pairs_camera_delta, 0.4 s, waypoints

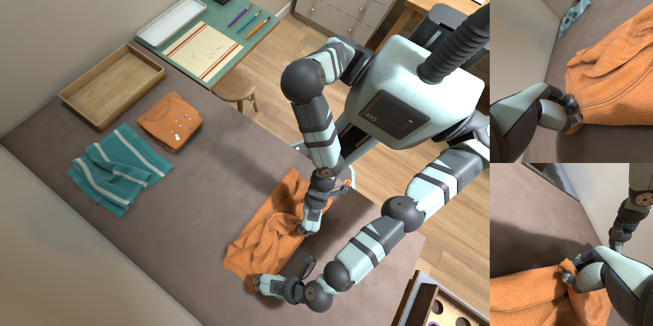R 203 204 786, -8 39 92, -14 91 -40, 0, tips 14 37 102, 17 50 105, 3 49 104, -11 46 103. L 66 363 747, -10 36 93, 99 15 5, 9, tips 13 -30 103, 17 -53 105, 4 -52 105, -11 -48 102. Base. Camera 1616, 7 -37 -93

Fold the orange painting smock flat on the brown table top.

R: position x=+4 y=-16 z=-4 rotation rx=+0.7 ry=-3.3 rz=-10.3 grip=-1 thumb thumb_x=+1 thumb_y=+10 thumb_z=-4 index index_x=+0 index_y=-11 index_z=-4 middle middle_x=+0 middle_y=-4 middle_z=-2 ring ring_x=+0 ring_y=+0 ring_z=+0 | L: position x=+1 y=+1 z=+4 rotation rx=+0.1 ry=+0.1 rz=-0.1 grip=+3 thumb thumb_x=+0 thumb_y=+2 thumb_z=+0 index index_x=+0 index_y=-1 index_z=+0 middle middle_x=+0 middle_y=+0 middle_z=-1 ring ring_x=+0 ring_y=-1 ring_z=+0 | base forward=+0 left=+0 turn_left=+0.0
